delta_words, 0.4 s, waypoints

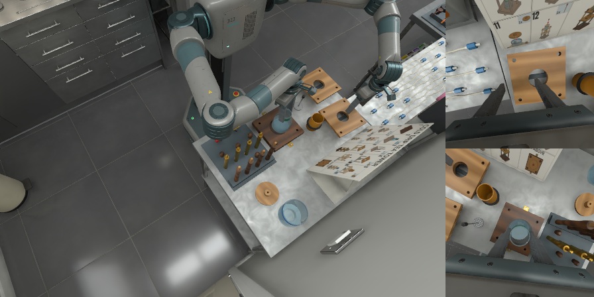R 299 946 564, 13 98 -12, -65 0 -76, 49. L 676 1028 663, 0 100 0, -87 0 -49, 83. Base. Camera 1901, 2 92 39, 100 -2 0

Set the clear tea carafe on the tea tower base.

R left 3 down 19 away 10 tipaway 0 close 6 L right 0 B500500500
